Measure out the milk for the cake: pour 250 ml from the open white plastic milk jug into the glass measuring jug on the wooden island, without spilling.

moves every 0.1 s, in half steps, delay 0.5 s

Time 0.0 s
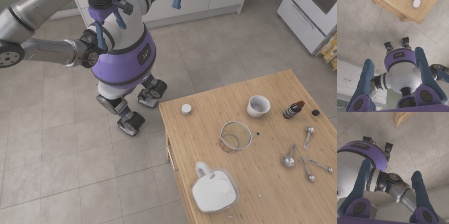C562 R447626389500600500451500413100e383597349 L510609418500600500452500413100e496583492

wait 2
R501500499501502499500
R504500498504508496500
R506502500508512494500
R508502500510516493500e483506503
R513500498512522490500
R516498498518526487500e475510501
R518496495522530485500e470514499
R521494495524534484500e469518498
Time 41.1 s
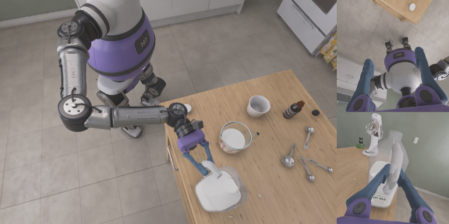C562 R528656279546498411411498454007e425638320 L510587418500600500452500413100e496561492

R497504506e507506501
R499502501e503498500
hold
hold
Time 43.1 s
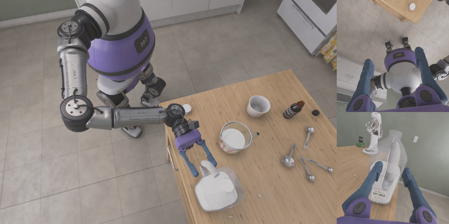C562 R526661282545497411411500455050e426641320 L510587418500600500452500413100e496561492

R473468554527502515529
R476460549532500516500
R477452544532500516522
R481446540526500514500
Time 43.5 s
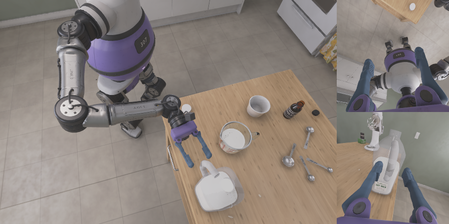C562 R522660290545504411411499455050e422640319 L510587418500600500452500413100e496561492

R485446536519502509507
R491458524510502504500e501472501
R495476511504500501500
R497488503
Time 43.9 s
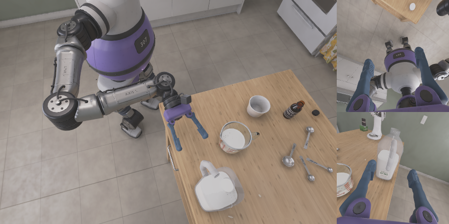C562 R516652302543528414411499455084e419634319 L510587418500600500452500413100e496561492

R499496501
hold
hold
hold
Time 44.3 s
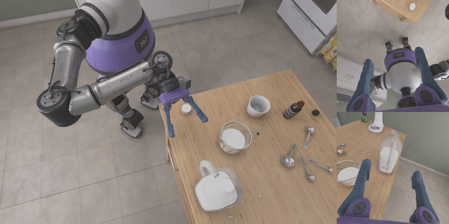C562 R513642309541540418411499455100e418627319 L510587418500600500452500413100e496561492

hold
R501502499
R503502497
hold
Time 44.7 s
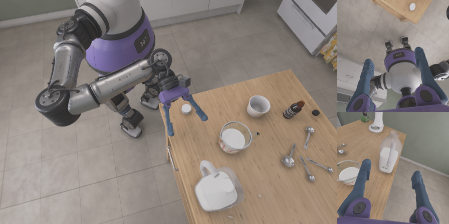C562 R513642309541540418411500455100e418626319 L510587418500600500452500413100e496560492

hold
R500500500
hold
hold
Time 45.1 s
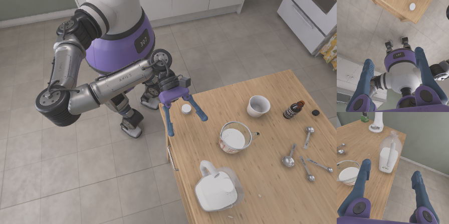C562 R513642309541540418411500455100e418626319 L510587418500600500452500413100e496560492

hold
hold
hold
hold
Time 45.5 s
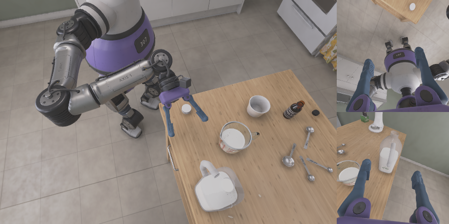C562 R513642309541540418411500455100e419626319 L510587418500600500452500413100e496560492

hold
hold
hold
hold
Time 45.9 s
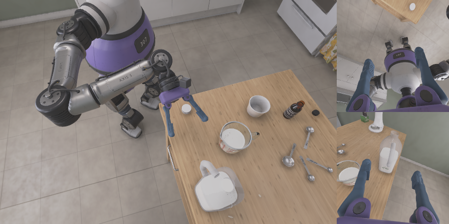C562 R513642309541540418411500455100e419626319 L510587418500600500452500413100e496560492

hold
hold
hold
hold
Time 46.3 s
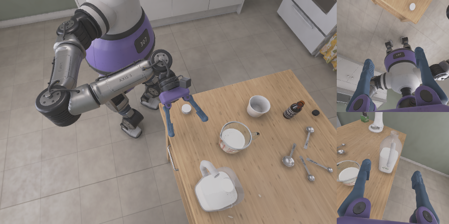C562 R513642308541540418411500455100e418626319 L510587418500600500452500413100e496560492

hold
hold
hold
hold
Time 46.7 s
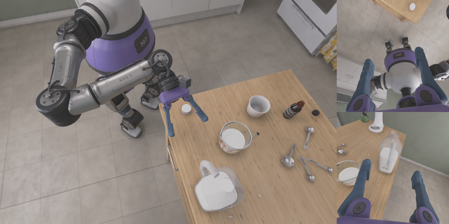C562 R513642308541540418411500455100e418626319 L510587418500600500452500413100e496560492

done
